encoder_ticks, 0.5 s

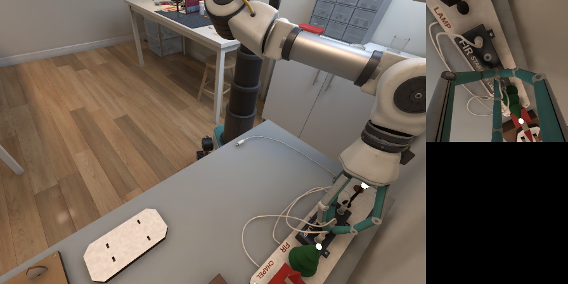R joints 53 4 -62 56 34 -82 71, 717 -50 56, 21 -10 -97, 88 -42 23, 5, tips 0 -10 197, 7 5 199, -7 5 199. Torso joints 480. Base. Camera 853 -349 473, -70 17 -70, 19 98 5
2650,2094,1346,2685,2431,1116,2851,5,0,-10,197,7,5,199,-7,5,199,480,0,0,2048

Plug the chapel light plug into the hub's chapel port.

2646,2088,1341,2661,2432,1133,2845,31,0,11,189,-24,-14,183,23,-13,183,480,0,0,2048
